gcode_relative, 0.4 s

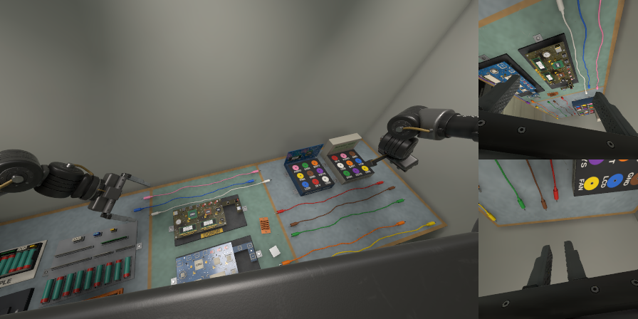R 438 -696 195, 8 -65 -76, 97 22 -8, 20. L 420 289 204, 0 -57 -82, 90 -35 24, 110. Base. Head -9 53. Camera 123 -12 765, 60 -9 -80, -15 -99 0

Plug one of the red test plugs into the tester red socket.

T1 G91 G1 X1.6 Y-19.6 Z-92.5 A0.0 B-2.3 C-2.5 S20.1
T2 G91 G1 X0.0 Y-0.3 Z0.1
